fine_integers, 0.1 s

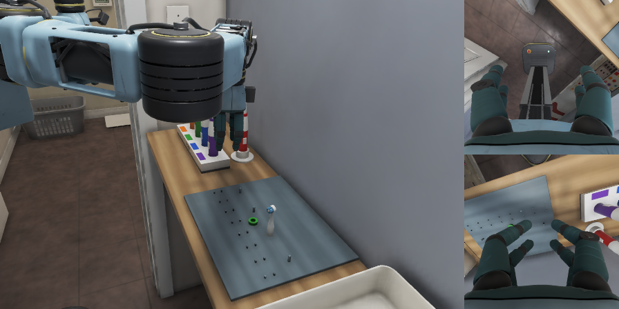R 379 -382 163, -2 5 -100, 75 66 2, 28, tips 19 -22 131, 19 22 131, -19 22 131, -19 -22 131. L 283 -35 278, 0 0 -100, 0 -100 0, 112, tips 19 66 131, 19 -66 131, -19 -66 131, -19 66 131. Base. Camera -175 -763 494, 73 48 -48, 56 -83 2
37941,-38172,16262,-12819,-28291,-581,2812,1857,-2216,13131,1857,2216,13139,-1857,2171,13115,-1857,-2171,13127,28313,-3526,27776,-31402,2,41,11170,1857,6610,13104,1857,-6611,13102,-1857,-6611,13103,-1857,6614,13101,0,0,0

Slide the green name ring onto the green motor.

35516,-42657,11966,-17750,-25459,-444,2777,1857,-2221,13128,1857,2225,13133,-1857,2180,13109,-1857,-2182,13122,28297,-3545,27776,-31405,2,26,11170,1857,6610,13104,1857,-6611,13102,-1857,-6611,13103,-1857,6614,13101,10,17,-1
